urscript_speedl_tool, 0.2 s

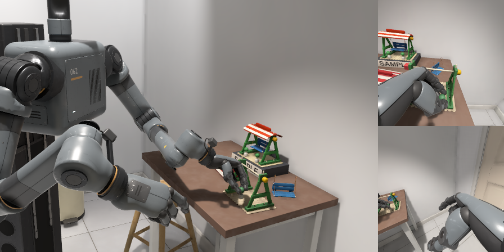R -36 387 664, 21 77 61, 95 0 -32, 50, tips 17 1 124, 28 92 125, 6 44 75, -13 40 67. L 192 512 1031, 45 74 -49, -73 -2 -69, 9, tips 17 -32 123, 24 -57 125, 6 -58 125, -13 -42 58. Base. Camera 579, 1 29 96, 100 -5 0

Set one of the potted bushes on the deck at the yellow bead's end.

speedl(in_tool([0.000, 0.000, 0.000, 0.00, 0.00, 0.00]), a=5) # right
rq_move(122) # right
set_thumb([0.000, 0.000, 0.000]) # right
set_index([0.000, 0.000, 0.000]) # right
set_middle([0.000, 0.000, 0.000]) # right
set_ring([0.000, 0.000, 0.000]) # right
speedl(in_tool([-0.017, -0.034, 0.057, 0.00, 0.00, 0.00]), a=5) # left
rq_move(255) # left
set_thumb([0.000, 0.000, 0.000]) # left
set_index([0.000, 0.000, 0.000]) # left
set_middle([0.000, 0.000, 0.000]) # left
set_ring([0.000, 0.000, 0.000]) # left
set_base([0.000, 0.000, 0.00])
